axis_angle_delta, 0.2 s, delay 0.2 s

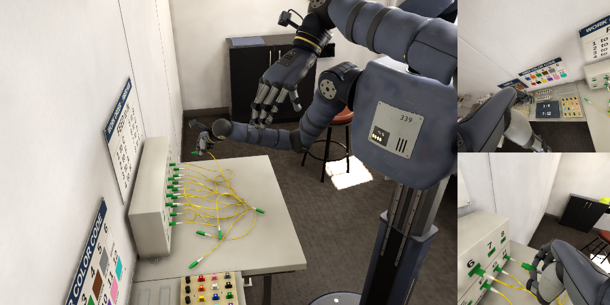R 361 -658 1052, 38 -22 -90, -44 -90 4, 0, tips 18 36 106, 19 56 108, 6 45 63, -11 42 56, -22 42 51. L 433 -85 1471, 0 0 -100, -100 0 0, 96, tips 15 12 123, 21 -106 124, 4 -106 125, -13 -107 122, -28 -104 102. Base. Camera 863 419 1787, -44 -73 -53, -84 54 -5

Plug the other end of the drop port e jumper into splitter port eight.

right position: 1.4 -6.7 -0.9; rotation: -0.58 0.20 0.79 1.0; thumb: 0.3 1.9 -1.1; index: 0.4 -1.7 -1.2; middle: 0.0 -0.1 0.0; ring: 0.0 0.0 0.0; little: 0.1 0.0 0.0
left position: 0.0 0.0 0.0; rotation: 0.81 0.58 -0.03 0.1
base: 0.0 0.0 0.0
